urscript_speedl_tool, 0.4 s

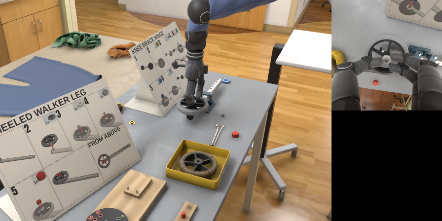R 110 670 1200, 0 100 -1, 31 0 95, 16, tips 0 -21 159, 15 17 160, -15 17 160. Base. Camera 1585, 0 51 86, 100 -1 0

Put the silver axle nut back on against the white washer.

speedl(in_tool([-0.105, 0.066, -0.067, -0.03, 0.04, -0.09]), a=5)
rq_move(215)
set_thumb([0.000, -0.003, 0.000])
set_index([0.000, 0.009, 0.000])
set_middle([0.000, 0.009, 0.000])
set_base([0.000, 0.000, -0.002])
